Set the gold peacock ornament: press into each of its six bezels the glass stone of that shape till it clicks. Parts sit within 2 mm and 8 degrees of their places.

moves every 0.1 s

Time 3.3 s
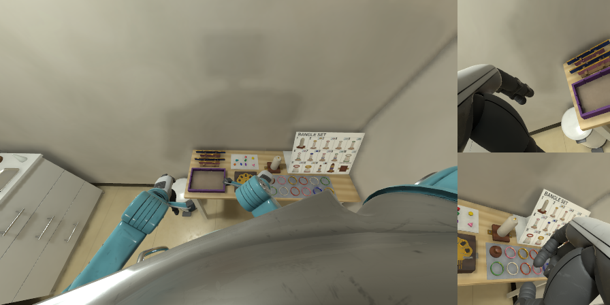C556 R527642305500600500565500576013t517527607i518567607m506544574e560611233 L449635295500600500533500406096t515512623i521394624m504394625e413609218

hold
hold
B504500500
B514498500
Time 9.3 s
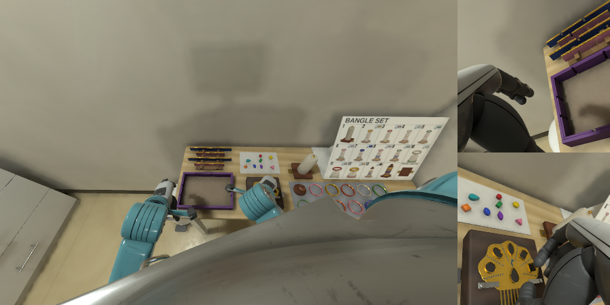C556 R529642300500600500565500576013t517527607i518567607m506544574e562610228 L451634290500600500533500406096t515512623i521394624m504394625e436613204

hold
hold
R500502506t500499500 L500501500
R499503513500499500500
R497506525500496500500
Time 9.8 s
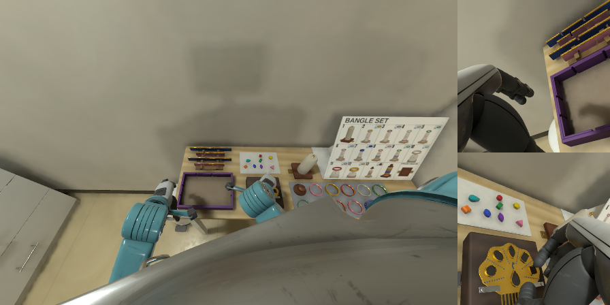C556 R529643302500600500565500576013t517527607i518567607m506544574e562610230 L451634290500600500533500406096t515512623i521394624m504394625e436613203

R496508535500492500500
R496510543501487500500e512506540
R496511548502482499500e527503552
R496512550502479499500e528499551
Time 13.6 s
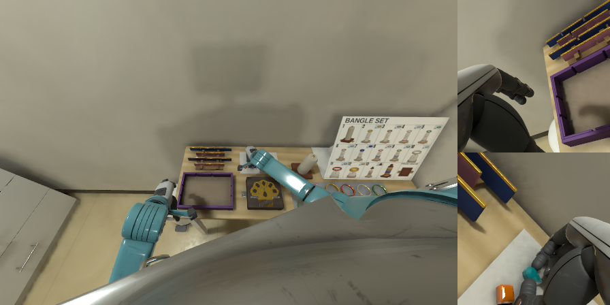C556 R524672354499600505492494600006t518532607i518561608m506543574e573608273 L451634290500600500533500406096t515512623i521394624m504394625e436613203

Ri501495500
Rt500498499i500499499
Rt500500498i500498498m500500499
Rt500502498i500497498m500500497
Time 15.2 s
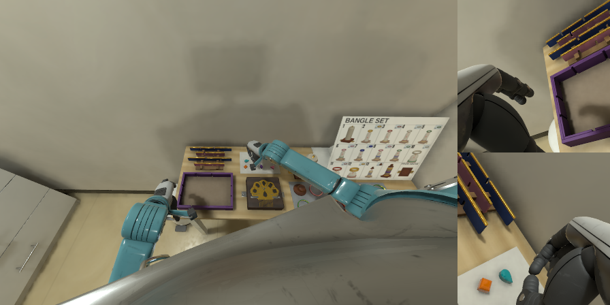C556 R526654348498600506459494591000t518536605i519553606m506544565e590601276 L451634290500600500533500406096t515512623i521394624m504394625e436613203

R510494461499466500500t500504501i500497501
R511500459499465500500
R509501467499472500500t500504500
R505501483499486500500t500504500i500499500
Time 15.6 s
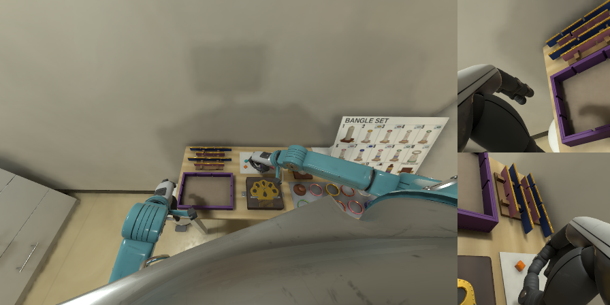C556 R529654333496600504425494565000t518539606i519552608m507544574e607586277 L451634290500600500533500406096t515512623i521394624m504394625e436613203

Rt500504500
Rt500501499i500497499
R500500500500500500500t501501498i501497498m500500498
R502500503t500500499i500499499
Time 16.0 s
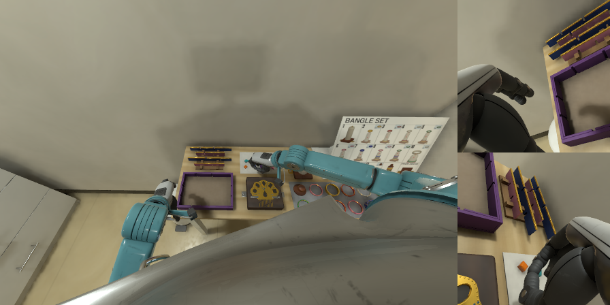C556 R529654333496600504424494565000t518540606i519551608m507544573e608585278 L451634290500600500533500406096t515512623i521394624m504394625e436613203

R504500509t500496500i499506499m499500500
R509500519500499500500t500491502i498512500m500500502
R513500529500497500500t500491500i498512500m500500502
R518503538499495500500i499507500
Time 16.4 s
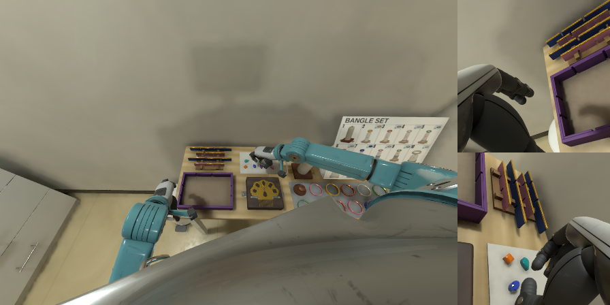C556 R534654342496600504422495562007t517531607i518563608m506544574e608582283 L451634290500600500533500406096t515512623i521394624m504394625e436613203

R522506545499494500500
R517516537500494500500
R509528520500495500500
R503529506500497500500
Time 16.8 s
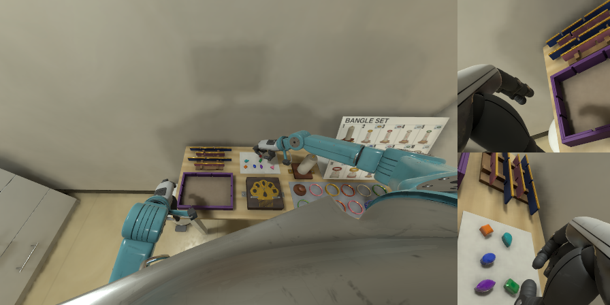C556 R540663354496600502417495556009t517530606i518564607m506544574e602581292 L451634290500600500533500406096t515512623i521394624m504394625e436613203

R501520501
R500511500
hold
hold
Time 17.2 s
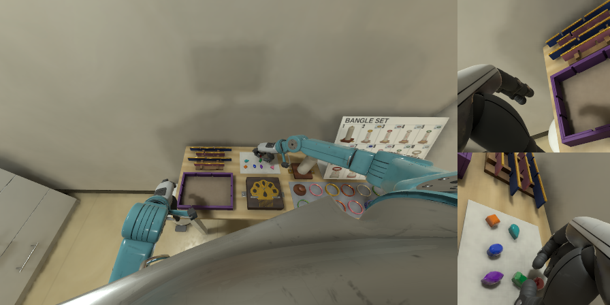C556 R540667355496600503417495556009t517530606i518564607m506544574e599584292 L451634290500600500533500406096t515512623i521394624m504394625e436613203

hold
R499504500
R499508500
R499511500
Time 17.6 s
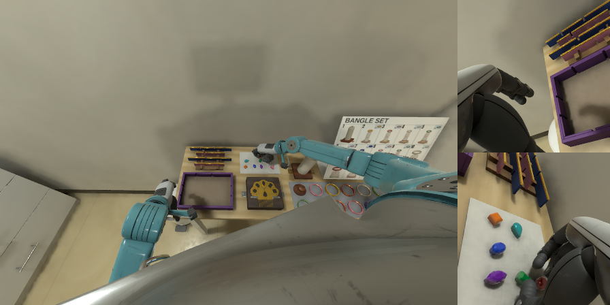C556 R540669355496600503417495556009t517530606i518564607m506544574e598585292 L451634290500600500533500406096t515512623i521394624m504394625e436613203

R500511500
R500509499
R500505500
hold
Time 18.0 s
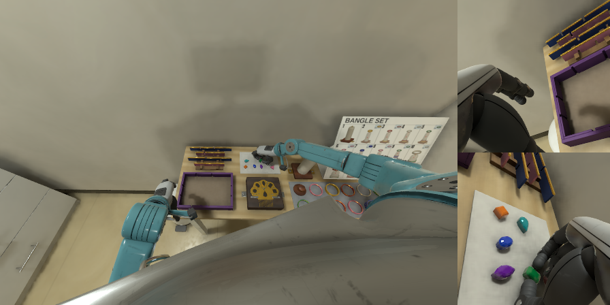C556 R540672355496600503417495556009t517530606i518564607m506544574e596587292 L451634290500600500533500406096t515512623i521394624m504394625e436613203

hold
R500500500
hold
Rt500503500i500498500
Rt500505500i500495500
hold
Ri500495500
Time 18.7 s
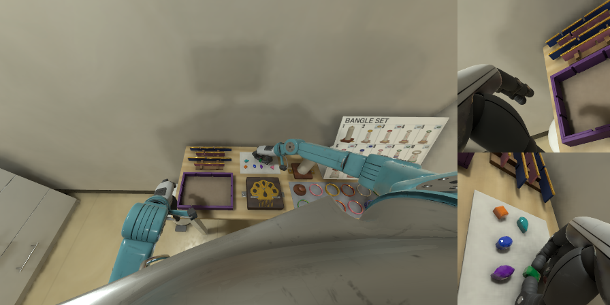C556 R540672355496600503417495556003t517534606i518560608m506544574e596587292 L451634290500600500533500406096t515512623i521394624m504394625e436613203

Ri500495500
Rt500498499i500499499
Rt501501498i501498498m500500497
hold
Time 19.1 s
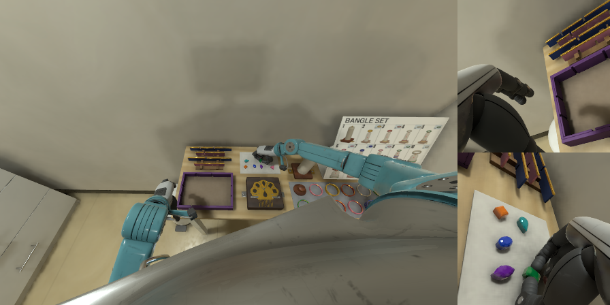C556 R540672355496600503417495556003t518533606i519558607m506544573e596587292 L451634290500600500533500406096t515512623i521394624m504394625e436613203

Rt500503499i500497499m500500497
Rm500500497
Rm500500497
Rt500503499m500500497
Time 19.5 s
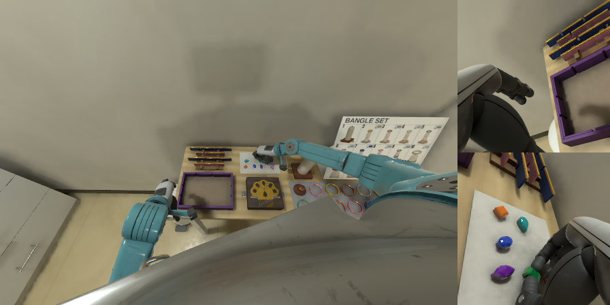C556 R540672355496600503417495556002t518534606i518558607m507544569e596587292 L451634290500600500533500406096t515512623i521394624m504394625e436613203

Ri500496499m500500497
R500499500
R500493500i501496499m500500497
R500484500
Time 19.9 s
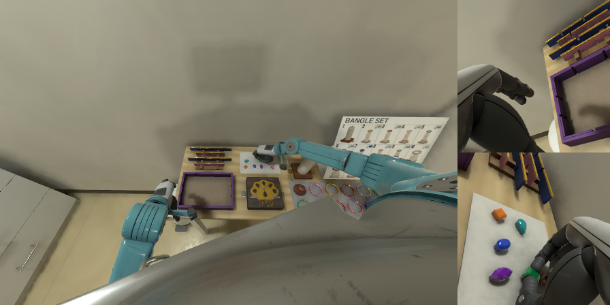C556 R540670355496600503417495556002t518534606i518557608m507544565e597586292 L451634290500600500533500406096t515512623i521394624m504394625e436613203

R501469498500501500500
R502459492500502501500
R504465472500504500500
R506478450500505500500
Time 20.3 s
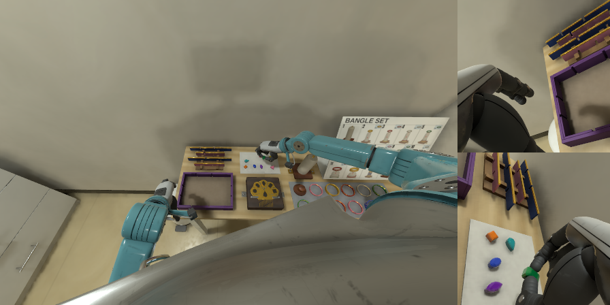C556 R541656347496600504420495559002t518534606i519557608m507544564e607578289 L451634290500600500533500406096t515512623i521394624m504394625e436613203

R506489438500506501500
R506497435499506501500
R506505442499505500500
R506511453500504500500
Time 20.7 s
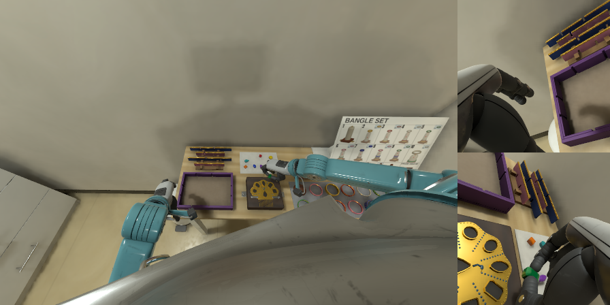C556 R544655322496600504424495565002t518534606i519557608m507544564e618573274 L451634290500600500533500406096t515512623i521394624m504394625e436613203

R504515472
R501516488
R500510498
R500504500
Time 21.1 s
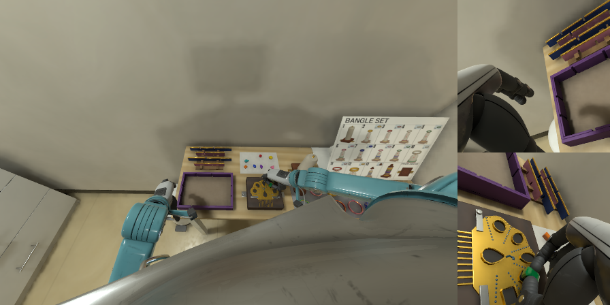C556 R544660316496600504425494566002t518534606i519557608m507544564e618577267 L451634290500600500533500406096t515512623i521394624m504394625e436613203

hold
hold
R500501501500503500500
R501502502499505500500
R501502501
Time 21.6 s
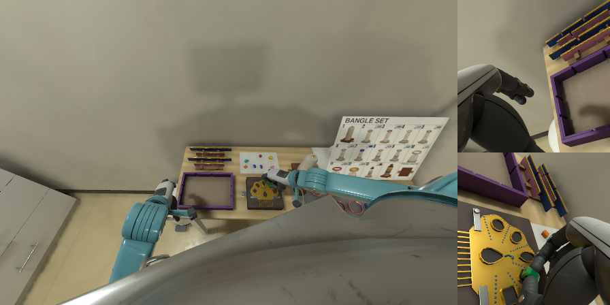C556 R544661317496600503428495569002t518534606i519557608m507544564e617578266 L451634290500600500533500406096t515512623i521394624m504394625e436613203

R500502500
hold
hold
hold
Rt500501500i500498499
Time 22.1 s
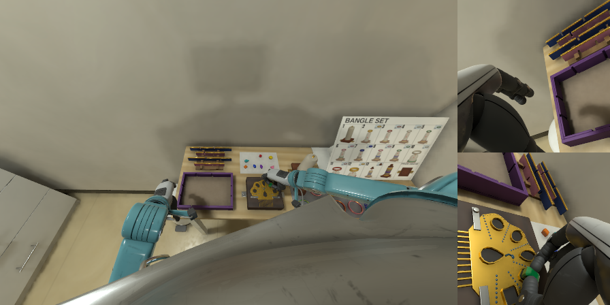C556 R544661317496600503428495569002t518534606i519557608m507544564e617578265 L451634290500600500533500406096t515512623i521394624m504394625e436613203

Rt500501500i500499500
Rt500499500i500501500
Rt500498500i500502500
Rt500497500i500503500
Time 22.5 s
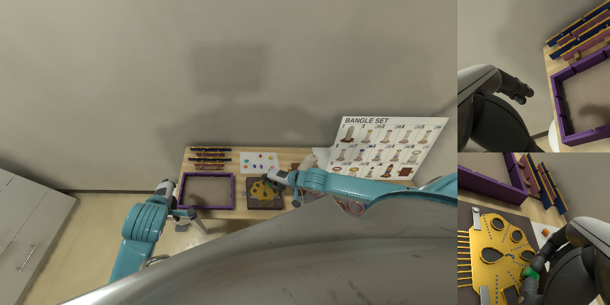C556 R544661317496600503428495569004t517533606i519559609m507544564e617578265 L451634290500600500533500406096t515512623i521394624m504394625e436613203

Rt500497500i500503500
Ri499504500m500500502
Rt500500499i499503499m500499506
R500497500500500499500t500501500m500500506
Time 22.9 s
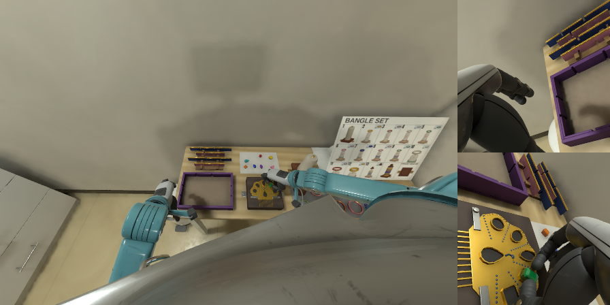C556 R544661317496600503428495569008t517530606i518563608m507543567e617578265 L451634290500600500533500406096t515512623i521394624m504394625e436613203

R501492499m500500506
R505491496499500498500m500500504
R510493491497500497500
R510497490497500497500m500500502
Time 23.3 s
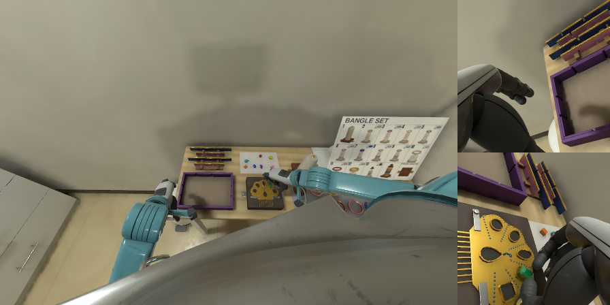C556 R547658315499600501428498569008t518531606i518564608m507543573e619574266 L451634290500600500533500406096t515512623i521394624m504394625e436613203

hold
R501500499
hold
hold
R500502500
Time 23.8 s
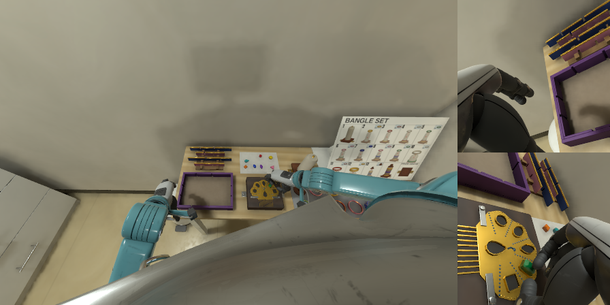C556 R548658313500600500428500569008t518531606i518564608m507543574e620573266 L451634290500600500533500406096t515512623i521394624m504394625e436613203

R500504500
R500505501
R500506501
R500507501
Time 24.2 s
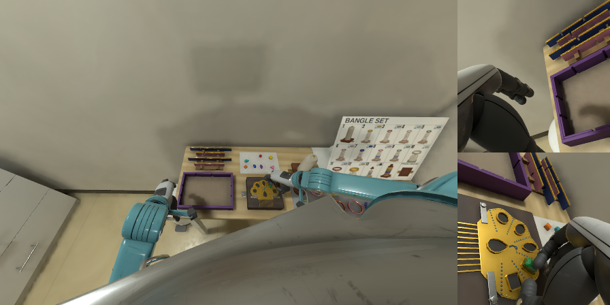C556 R548660314500600500428500569007t518531606i518563607m507543574e619574266 L451634290500600500533500406096t515512623i521394624m504394625e436613203

R501508500
R502509499
R502509499i499502503
R503509498i499502504
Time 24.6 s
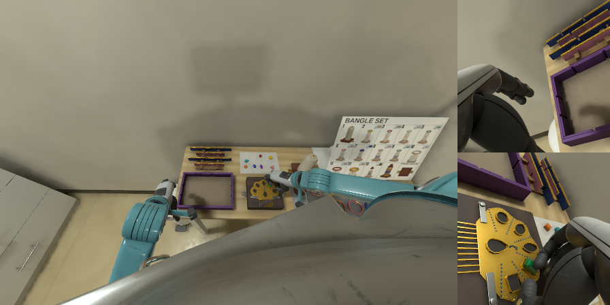C556 R547661315499600501428499569006t518531606i518561604m507543574e619575266 L451634291500600500533500406096t515512623i521394624m504394625e436613204

R503508498i499503505
Ri499504506
Ri498505506
R503508497i498506507
R503505497i498507507
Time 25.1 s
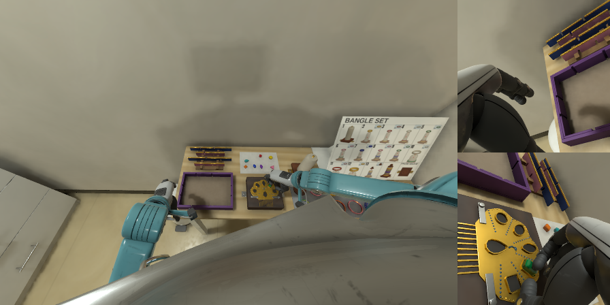C556 R547660315499600501428498569006t517531606i518561606m507543574e619575266 L451634291500600500533500406096t515512623i521394624m504394625e436613204

R503501496
R502499497i498508506
R501498498499500499500
R500497499
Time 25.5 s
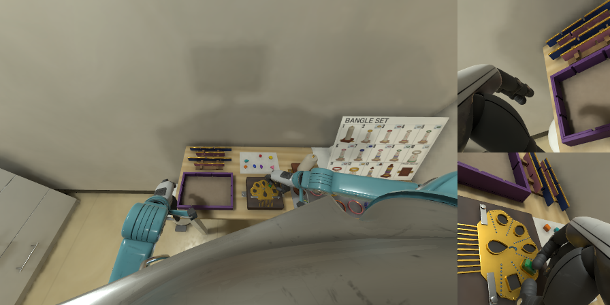C556 R548659313500600500428500569009t517531606i517566611m507543574e619574266 L451634290500600500533500406096t515512623i521394624m504394625e436613203

R500497500i499504502
Ri500501500
Ri501498497
Ri501496496
Ri501496497
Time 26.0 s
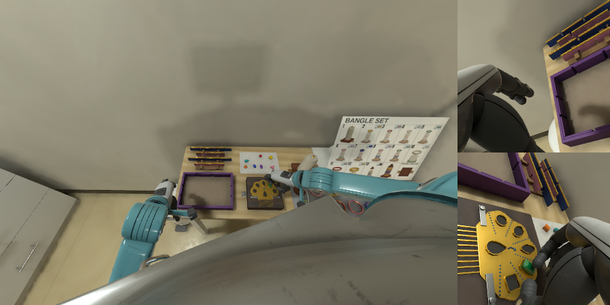C556 R548658313500600500428500569009t517531606i517566609m507543574e620573266 L451634290500600500533500406096t515512623i521394624m504394625e436613203

R500499500t500499500i500498498
R500494502
R499490506500503500500
R496490514500512500500
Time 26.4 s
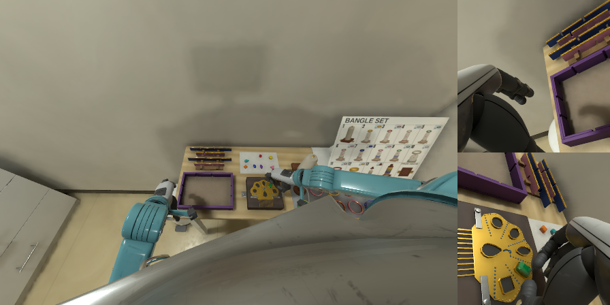C556 R548656315500600500429500571009t517530606i518564608m507543574e620572266 L451634290500600500533500406096t515512623i521394624m504394625e436613203

R494493521500523500500
R494496525501532500500
R494499526502538500500
R494500525502541500500
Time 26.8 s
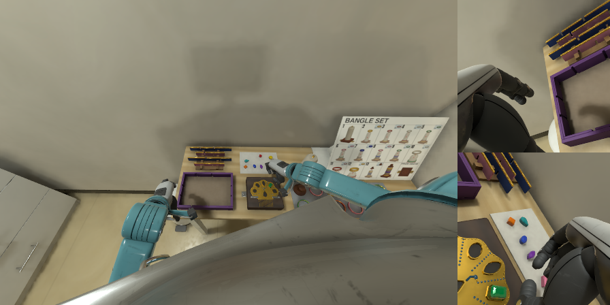C556 R545654325500600501465499594009t517530606i518564608m507543574e610588258 L451634290500600500533500406096t515512623i521394624m504394625e436613203

R494500524501542500500
R494500524501542499500
R494500524502543499500
R493500523502543499500
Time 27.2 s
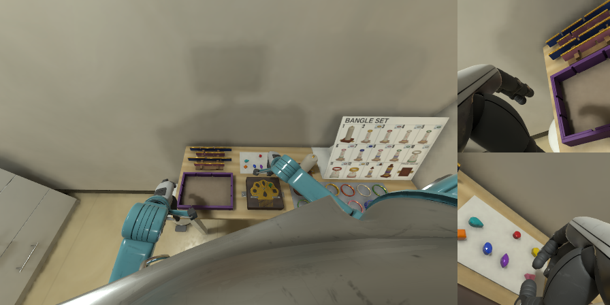C556 R543654335500600502526498597009t517530606i518564608m507543574e585607254 L451634290500600500533500406096t515512623i521394624m504394625e436613203

R493502522501542499500e436519521
R493509521501541498500e452508535
R494515518501540498500e461500540
R497520512501536498500e463498530
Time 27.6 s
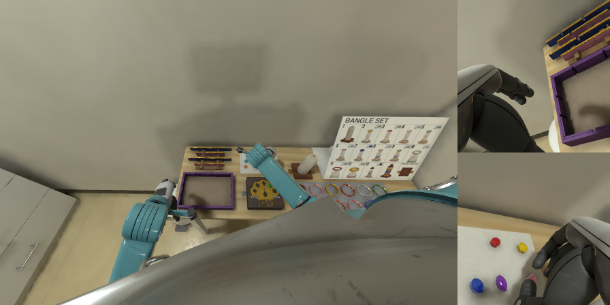C556 R541658343503600502577496564009t517530606i518564608m507543574e563612266 L451634290500600500533500406096t515512623i521394624m504394625e436613203

R498523505501529499500e466498518
R499520500501518499500
R500515499500508499500
R501508500
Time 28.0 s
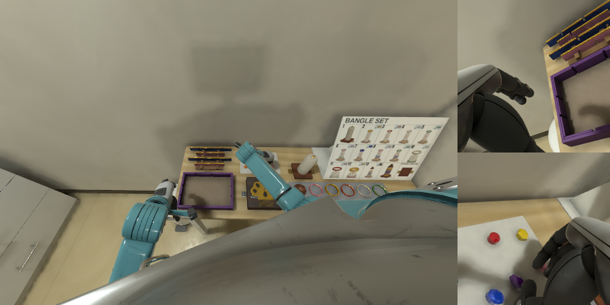C556 R540666344505600502592495539009t517530606i518564608m507543574e553611271 L451634290500600500533500406096t515512623i521394624m504394625e436613203

hold
R500500500
hold
R500501500
R499504500501501500500
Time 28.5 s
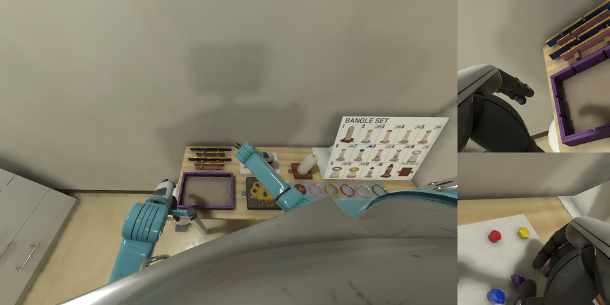C556 R540667344505600501592495539009t517530606i518564608m507543574e553611272 L451634290500600500533500406096t515512623i521394624m504394625e436613203

R499508500
R499511500
R499512500
R500509500
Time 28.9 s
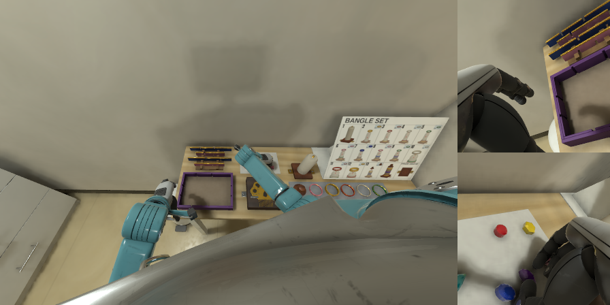C556 R540671344505600502592494538009t517530606i518564608m507543574e552611272 L451634290500600500533500406096t515512623i521394624m504394625e436613203

R500505500
hold
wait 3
Rt500501500i500499500
Rt500504500i500495500
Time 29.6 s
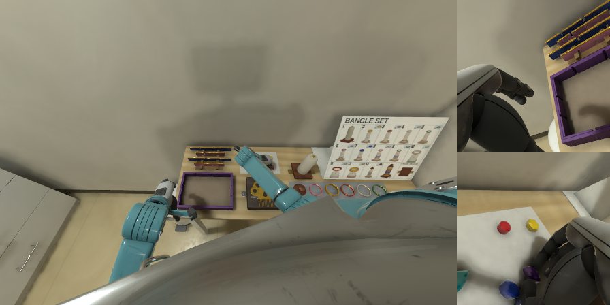C556 R540672344505600502592494538009t517530606i518564608m507543574e551611272 L451634290500600500533500406096t515512623i521394624m504394625e436613203

hold
Rt500504500i501495500
Ri501495500
Rt500501500i500497500
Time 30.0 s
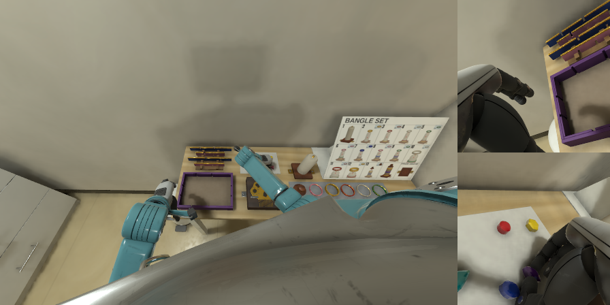C556 R540672344505600502592494538002t517534607i518559608m507543574e551611272 L451634290500600500533500406096t515512623i521394624m504394625e436613203

Rt500499499i500499499m500500499
Rt500501498i500498498m500500497
hold
Rt501504499i501496499m500500497
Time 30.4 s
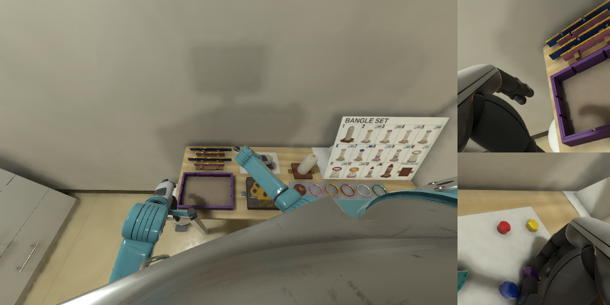C556 R540672344505600502592494538002t517534606i518558607m507543572e551611272 L451635290500600500533500406096t515512623i521394624m504394625e436613203

Rt501503499m500500497
Rm500500497
Rm500500497
Rm500500497
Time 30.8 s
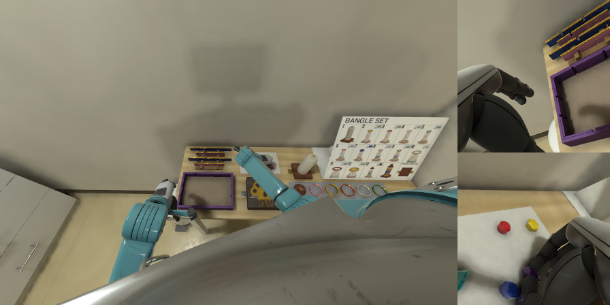C556 R540672344505600502592494538001t518534606i519557608m507543568e551611272 L451634290500600500533500406096t515512623i521394624m504394625e436613203

R500496500
R500489500m500501498
R501482500500492500500
R501478500500480500500e530502492
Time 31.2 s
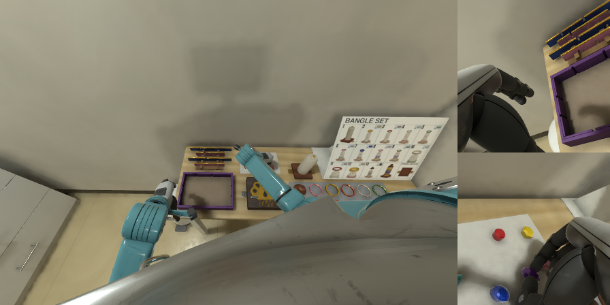C556 R540667344505600503589495545002t518534606i519557608m507544565e553611271 L451635290500600500533500406096t515512623i521394624m504394625e436613203

R500478499500469500500e545500490
R500478498500461500500e552496488
R500480495500457500500e556490488
R499483491500456500500e559484491
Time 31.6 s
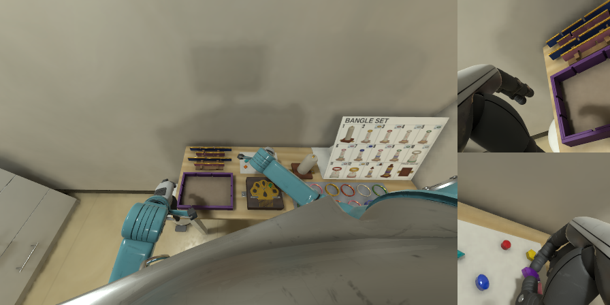C556 R540658343503600505550494586002t518534606i519557608m507544565e574610266 L451634291500600500533500406096t515512623i521394624m504394625e436613203

R498487488499455500500
R498491486499455501500
R498495484500455501500
R499498483500455501500
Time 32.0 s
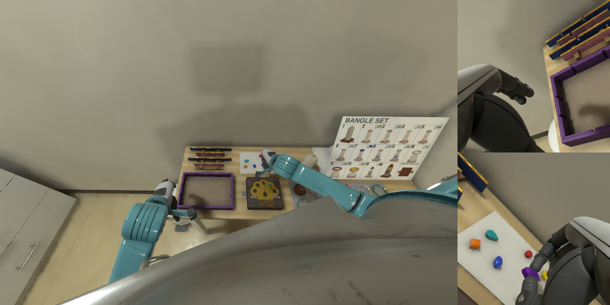C556 R539654337500600506486494599002t518534606i519557608m507544565e598598265 L451634290500600500533500406096t515512623i521394624m504394625e436613203

R498499483500455500500e545453521
R498500483499455501500
R498500483499455501500
R498500483499456501500
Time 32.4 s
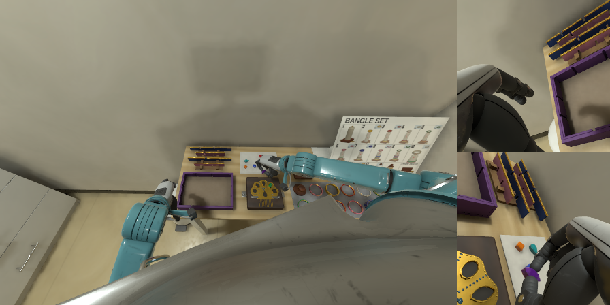C556 R537654328497600504428495569002t518534606i519557608m507544565e613579276 L451634290500600500533500406096t515512623i521394624m504394625e436613203

R500500485500461501500
R501500488500468501500
R500501489500473500500
R500503490500474500500
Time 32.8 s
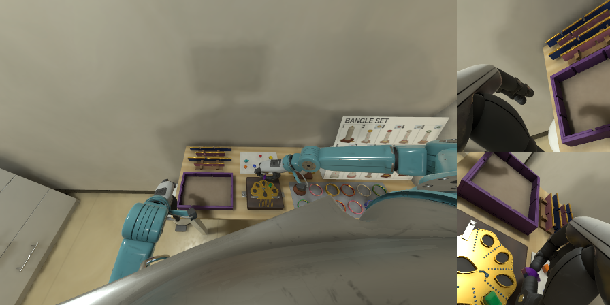C556 R537655322495600502404495529002t518534606i519557608m507544565e614566288 L451634290500600500533500406096t515512623i521394624m504394625e436613203

R499508490499474500500
R499511492500476500500
R497512494500483501500
R498511497500491501500
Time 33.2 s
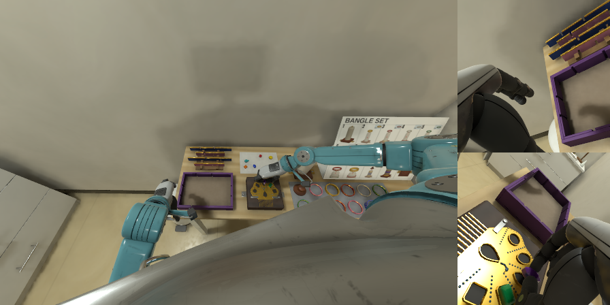C556 R536659319494600501400494500002t518534606i519557608m507544565e611568292 L451634290500600500533500406096t515512623i521394624m504394625e436613203

R499507499
hold
hold
hold
R501501501499499499500
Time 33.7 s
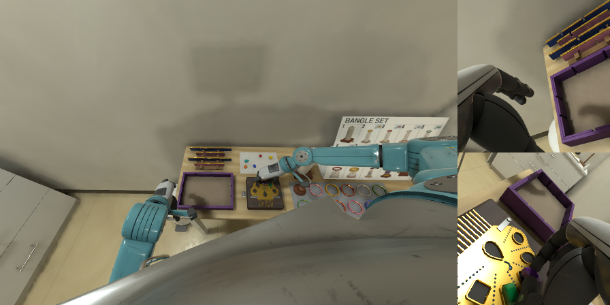C556 R536661319494600500400494499002t518534606i519557608m507544565e610569292 L451634290500600500533500406096t515512623i521394624m504394625e436613203

R502502501
R501502501
R500502500
hold
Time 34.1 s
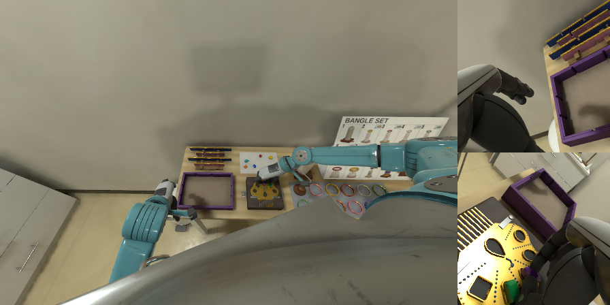C556 R537661319495600500400495498002t518534606i519557608m507544565e610570292 L451634290500600500533500406096t515512623i521394624m504394625e436613203

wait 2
Rt500501500i500498499
Rt500499500i500499500
Ri500501500
Rt500498500i500502500
